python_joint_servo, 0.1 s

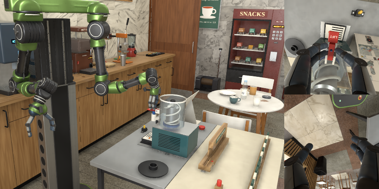R joints -3 -36 143 -41 -98 -91, 268 -284 1032, 18 0 -98, 3 100 1, 100, tips 0 -59 145, 12 58 147, -12 58 146. L joints 33 -2 116 -35 -101 -116, 359 462 1016, 2 -7 -100, -31 95 -8, 19, tips 0 18 145, 12 -18 147, -12 -18 147. Torso joints 773. Base. Camera 1527 -826 1623, -68 68 -29, 70 71 3
right.servo_j([-0.047, -0.624, 2.492, -0.711, -1.710, -1.588])
right.gripper.move(0.100)
right.move_thumb(0.000, -0.059, 0.145)
right.move_index(0.012, 0.058, 0.147)
right.move_middle(-0.012, 0.058, 0.146)
left.servo_j([0.574, -0.040, 2.033, -0.610, -1.769, -2.025])
left.gripper.move(0.019)
left.move_thumb(0.000, 0.018, 0.145)
left.move_index(0.012, -0.018, 0.147)
left.move_middle(-0.012, -0.018, 0.147)
torso.move(0.773)
base.move(0.000, 0.000, 0.000)

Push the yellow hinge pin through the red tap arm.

left.servo_j([0.629, -0.019, 2.084, -0.613, -1.822, -2.074])
left.gripper.move(0.021)
left.move_thumb(0.000, 0.019, 0.145)
